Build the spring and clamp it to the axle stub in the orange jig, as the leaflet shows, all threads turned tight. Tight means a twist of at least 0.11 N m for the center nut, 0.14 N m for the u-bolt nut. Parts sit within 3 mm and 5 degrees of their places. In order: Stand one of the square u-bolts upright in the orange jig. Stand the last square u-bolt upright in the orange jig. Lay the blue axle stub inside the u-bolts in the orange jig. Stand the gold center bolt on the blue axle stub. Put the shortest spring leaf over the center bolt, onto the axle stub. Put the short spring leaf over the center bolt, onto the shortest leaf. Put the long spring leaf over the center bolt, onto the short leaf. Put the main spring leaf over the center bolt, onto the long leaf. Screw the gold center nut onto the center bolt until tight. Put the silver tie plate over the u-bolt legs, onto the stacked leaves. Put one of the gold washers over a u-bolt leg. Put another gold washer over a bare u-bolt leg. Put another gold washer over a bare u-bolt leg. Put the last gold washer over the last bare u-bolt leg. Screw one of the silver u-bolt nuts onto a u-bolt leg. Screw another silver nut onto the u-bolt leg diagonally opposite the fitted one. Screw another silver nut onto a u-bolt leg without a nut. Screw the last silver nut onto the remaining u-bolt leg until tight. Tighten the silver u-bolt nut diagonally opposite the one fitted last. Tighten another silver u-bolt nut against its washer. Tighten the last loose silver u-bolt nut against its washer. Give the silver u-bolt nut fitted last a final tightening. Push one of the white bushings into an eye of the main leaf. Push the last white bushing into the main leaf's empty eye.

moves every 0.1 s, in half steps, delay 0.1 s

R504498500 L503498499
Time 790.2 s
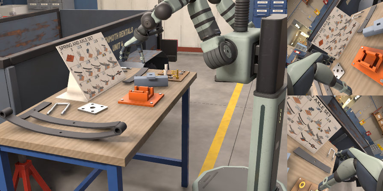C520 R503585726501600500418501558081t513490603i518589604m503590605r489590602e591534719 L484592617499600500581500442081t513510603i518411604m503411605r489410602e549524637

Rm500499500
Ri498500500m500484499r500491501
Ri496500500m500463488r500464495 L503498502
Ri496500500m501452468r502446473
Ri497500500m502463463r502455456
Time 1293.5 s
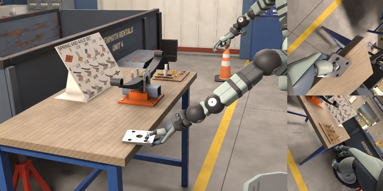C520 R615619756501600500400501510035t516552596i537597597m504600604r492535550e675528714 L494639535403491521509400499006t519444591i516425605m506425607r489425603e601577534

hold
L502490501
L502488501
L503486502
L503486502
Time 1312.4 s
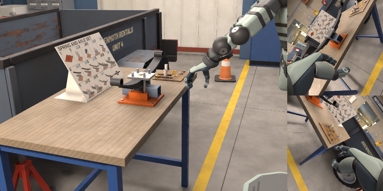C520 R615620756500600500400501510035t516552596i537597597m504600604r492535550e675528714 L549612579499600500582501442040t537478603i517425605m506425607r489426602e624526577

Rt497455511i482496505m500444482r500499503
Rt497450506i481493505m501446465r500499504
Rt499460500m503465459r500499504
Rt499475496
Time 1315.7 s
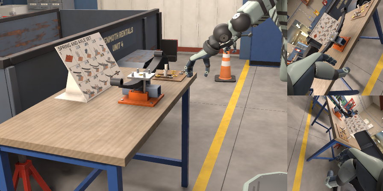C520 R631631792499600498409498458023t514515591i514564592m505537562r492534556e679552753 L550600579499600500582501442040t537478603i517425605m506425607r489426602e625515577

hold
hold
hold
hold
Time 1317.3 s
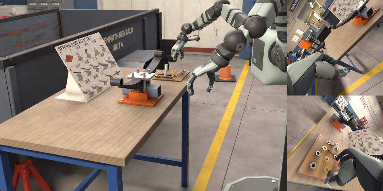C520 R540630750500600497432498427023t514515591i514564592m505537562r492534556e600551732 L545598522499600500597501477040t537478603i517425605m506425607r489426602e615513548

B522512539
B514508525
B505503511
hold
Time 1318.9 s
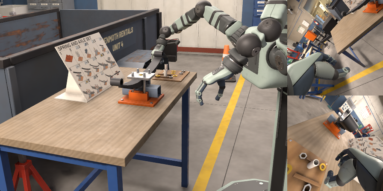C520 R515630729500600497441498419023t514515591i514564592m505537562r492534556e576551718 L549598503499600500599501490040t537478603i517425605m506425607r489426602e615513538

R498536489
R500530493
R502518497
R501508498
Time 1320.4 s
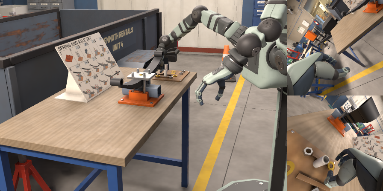C520 R515643727500600498442498419023t514515591i514564592m505537562r492534556e572557718 L549598503499600500599501490040t537478603i517425605m506425607r489426602e615513538

R502510497
hold
R503500499
hold
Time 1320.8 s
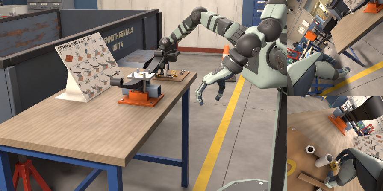C520 R515646727500600498442498419023t514515591i514564592m505537562r492534556e571559719 L549598503499600500599501490040t537478603i517425605m506425607r489426602e615513538

hold
Rt500501500i500498500
Rt500505500i500495500
hold
Ri500495500
Rt500502500i500495500
Rt500502500i500495500
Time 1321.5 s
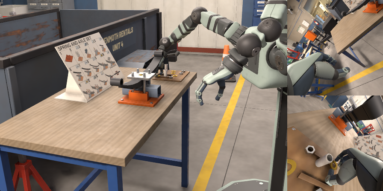C520 R515646727500600498442498419016t514519591i514559592m505537562r492534556e571559719 L549598503499600500599501490040t537478603i517425605m506425607r489426602e615513538

Ri501495500
Rt501503500i501495500
Rt501503500i501495500
Rt500500499i500499499
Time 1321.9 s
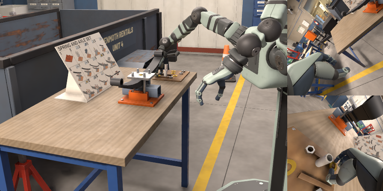C520 R515645727500600498442498419011t514521591i515554592m505537562r492534556e571559719 L549598503499600500599501490040t537478603i517425605m506425607r489426602e615513538

Rt500503498i500497498m500500499r500500498
Rt500504498i500497498m500500497
Ri500496498r500500497
R501494498i501495498m500500497
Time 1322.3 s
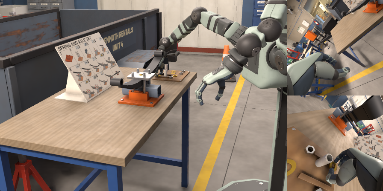C520 R515645727500600498442498419011t514522591i515554592m505537561r492534554e571559719 L549598503499600500599501490040t537478603i517425605m506425607r489426602e615513538

R501492498m500500497r500500498
R501488498r500500498
R503486499
R503482499m500500497r500500498
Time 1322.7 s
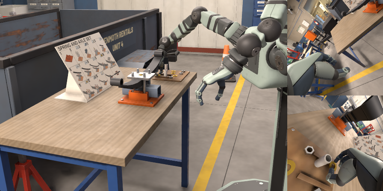C520 R515644727500600498442498419011t514522591i515554592m505537558r492534552e572558718 L549598503499600500599501490040t537478603i517425605m506425607r489426602e615513538

R503478499
R502478497
R502480497m500501499r500501498
R501486498
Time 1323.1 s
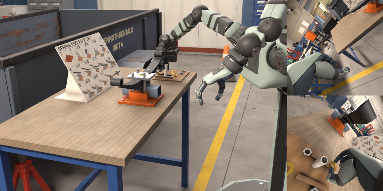C520 R515641727500600498442498419011t514522591i515554592m505537555r492534550e572556718 L549598503499600500599501490040t537478603i517425605m506425607r489426602e615513538

R503492499
R503494499
hold
hold
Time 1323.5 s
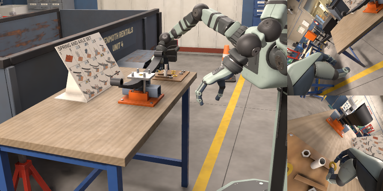C520 R515639727500600498442498419011t514522591i515554592m505538554r492535548e573555718 L549598503499600500599501490040t537478603i517425605m506425607r489426602e615513538

hold
hold
R501478498
R501456498
R501426498
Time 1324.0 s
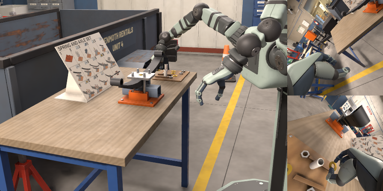C520 R514636727500600498442498419011t514522591i515554592m505538554r492535548e573554718 L549598504499600500599501490040t537478603i517425605m506425607r489426602e615513538

R504406498
R500394493
R492398483
R476422463
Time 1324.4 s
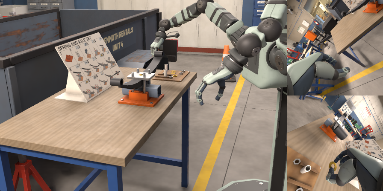C520 R514619727499600498442498419011t514522591i515554592m505538554r492535548e578545716 L549598503499600500599501490040t537478603i517425605m506425607r489426602e615513538

R460448441
R445474419
R436492404
R433500397
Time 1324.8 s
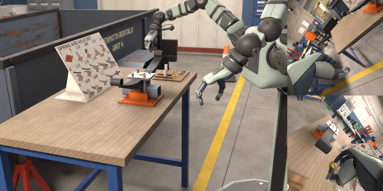C520 R504607713500600498442498418011t514522591i515554592m505538554r492535548e576539710 L549598503499600500599501490040t537478603i517425605m506425607r489426602e615513538

R432498395
R437498395
R442498394500502500500
R450498389
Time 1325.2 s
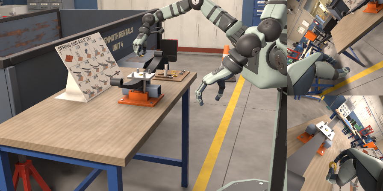C520 R491607693500600498442499418011t514522591i515554592m505538554r492535548e567539699 L549598503499600500599501490040t537478603i517425605m506425607r489426602e615513538

R459498383500500500500
R471498382
R483498379
R494498380500500500500
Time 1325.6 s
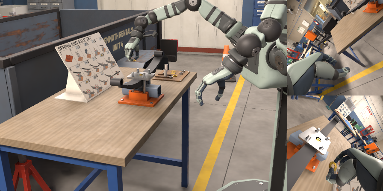C520 R482608666501600499442500419011t514522591i515554592m505538554r492535548e560539686 L549598503499600500599501490040t537478603i517425605m506425607r489426602e615513538

R500498386
R503500402
R504504419500500500500
R503510447
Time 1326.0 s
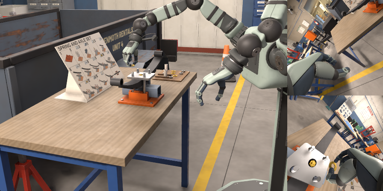C520 R481608645502600499442500419011t514522591i515554592m505538554r492535548e558536672 L549598503499600500599501490040t537478603i517425605m506425607r489426602e615513538

R501512472
R501508491
R504502498
hold
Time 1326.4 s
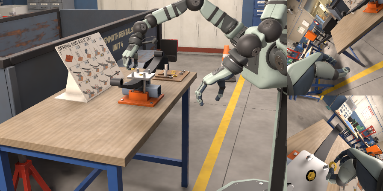C520 R481610637502600499442501419011t514522591i515554592m505538554r492535548e558536668 L549598503499600500599501490040t537478603i517425605m506425607r489426602e615513538

hold
R502498501
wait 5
R502498504
hold
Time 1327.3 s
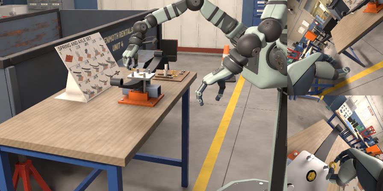C520 R481610637502600499442500419011t514522591i515554592m505538554r492535548e558536668 L549598503499600500599501490040t537478603i517425605m506425607r489426602e615513538

hold
hold
R504506500
R504514500499500497500
R504518500
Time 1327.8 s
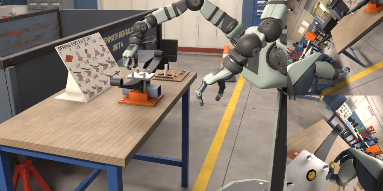C520 R481610637502600499442500419011t514522591i515554592m505538554r492535548e558536668 L549598503499600500599501490040t537478603i517425605m506425607r489426602e615513538

R502520501
R502520501
R504520500t499503498r500501500
R503516502
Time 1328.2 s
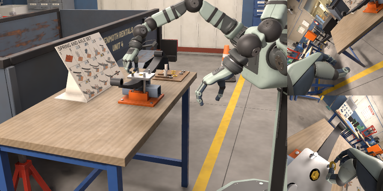C520 R482615637503600499442501419011t514522591i515554592m505538554r492535548e556538668 L549598503499600500599501490040t537478603i517425605m506425607r489426602e615513538

R502512501
R502508501
hold
hold
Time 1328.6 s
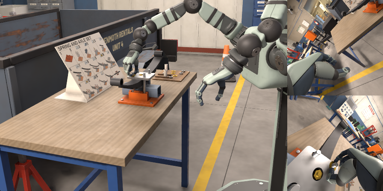C520 R482618637503600499442501419011t514522591i515554592m505538554r492536548e555539667 L549598503499600500599501490040t537478603i517425605m506425607r489426602e615513538

hold
hold
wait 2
Rt500502499i501497499
Rt499500500i500499500
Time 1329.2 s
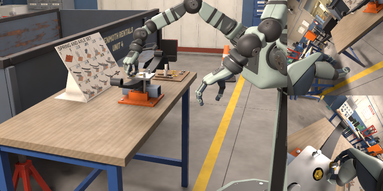C520 R482618637503600499442501419011t514522591i515554592m505538554r492536548e555539667 L549598503499600500599501490040t537478603i517425605m506425607r489426602e615513538

Rt500499500i500501500
hold
Rt500498500i500502500
Rt500496500i499505500m500499503r500499503
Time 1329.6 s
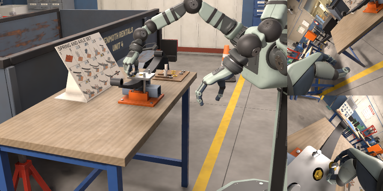C520 R482618637503600499442501419012t513522591i515555592m505538554r492536548e555539667 L549598503499600500599501490040t537478603i517425605m506425607r489426602e615513538

Rt500493500i499508499m500500505r500499504
Rt500495500m500500505r500499505
Ri499504500m500500505r500499504
Rr500499503
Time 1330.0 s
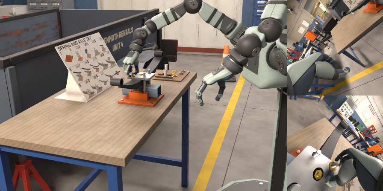C520 R482618637503600499442501419021t513516591i514562591m505537559r492534552e555539667 L549598503499600500599501490040t537478603i517425605m506425607r489426602e615513538

R502488501
R502470501m500500501
R503460502
R505462503
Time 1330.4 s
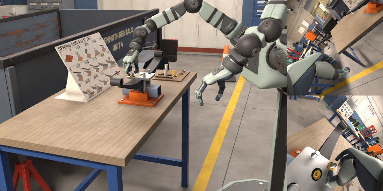C520 R482616637503600499442501419022t513515591i513563592m505537562r492533555e556538667 L549598503499600500599501490040t537478603i517425605m506425607r489426602e615513538

R514474511500502500500
R527488525
R548496543500502500500
R570498562499504502500
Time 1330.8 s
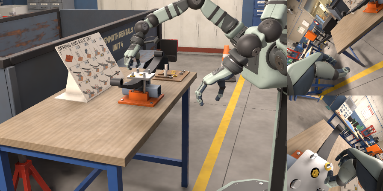C520 R484610640503600499441501419022t514515591i513563592m505537562r492533555e560534669 L549598503499600500599501490040t537478603i517425605m506425607r489426602e615513538

R586498577499506502500
R593498584500506500500
R595498585500504500500
R592500586500504500500
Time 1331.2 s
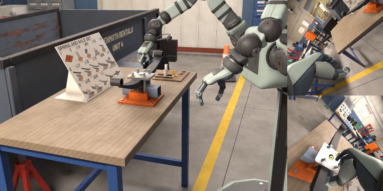C520 R501610654502600499438500421022t513515591i513563592m505537562r492533555e571524674 L549598503499600500599501490040t537478603i517425605m506425607r489426602e615513538

R593500584501504498500
R595500585501506498500
R594500587500506500500e543482514
R590500589500504500500e516490494
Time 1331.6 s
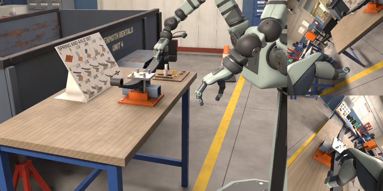C520 R521610672502600499436500424022t513515591i513563592m505537562r492533555e584517681 L549598503499600500599501490040t537478603i517425605m506425607r489426602e615513538

R580498594501504498500e490502489
R570498602501506498500e473514502
R555500611500508500500e467524526
R539500620500510500500e483528560
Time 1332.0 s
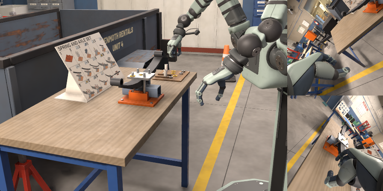C520 R538610692501600498433500426022t513515591i513563592m505537562r492533555e585517681 L549598503499600500599501490040t537478603i517425605m506425607r489426602e615513538

R521500626500510500500
R504500626500510500500
R491502625500510500500
R483502620502510501500
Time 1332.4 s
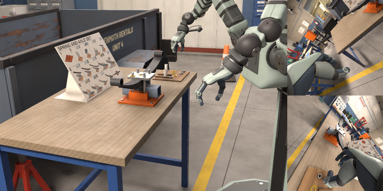C520 R542610718500600498427499431022t513515591i513563592m505537562r492533555e585523697 L549598503499600500599501490040t537478603i517425605m506425607r489426602e615513538

R481516604502510501500
R484538580501508503500
R491566551
R497592524502502501500
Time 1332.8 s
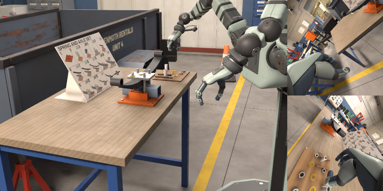C520 R538612739500600497423498436022t513515591i513563592m505537562r492533555e589536715 L549598503499600500599501490040t537478603i517425605m506425607r489426602e615513538

R500600507
R501592498
R502570497
R504544498
